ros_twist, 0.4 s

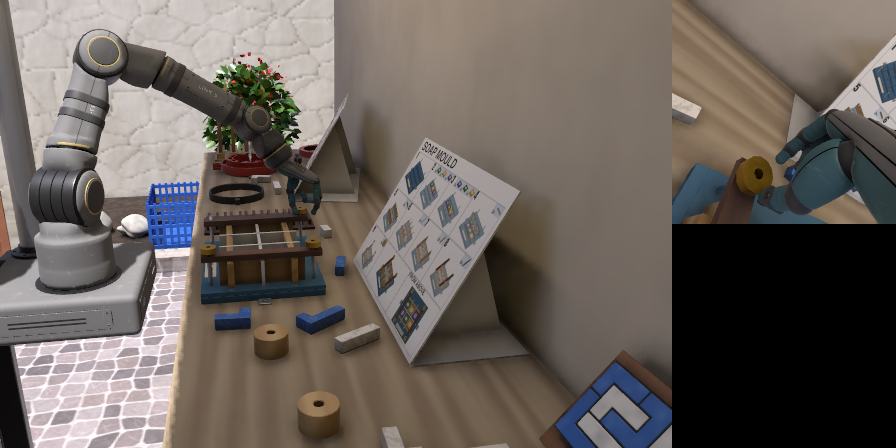R 503 148 101, -1 0 -100, 96 -28 0, 16, tips 10 19 105, 13 58 105, 5 36 62. Base. Camera 349 -1107 490, 17 93 -32, 98 -18 0

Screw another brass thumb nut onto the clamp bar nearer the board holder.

twist: {linear: {x: -0.038, y: 0.076, z: -0.001}, angular: {x: 0.00, y: 0.00, z: 0.00}}
gripper: {position: 0.012}
thumb: {thumb_x: 0.008, thumb_y: 0.005, thumb_z: -0.003}
index: {index_x: 0.000, index_y: 0.000, index_z: 0.000}
middle: {middle_x: 0.000, middle_y: 0.000, middle_z: 0.000}
cmd_vel: {linear: {x: 0.000, y: 0.000}, angular: {z: 0.000}}
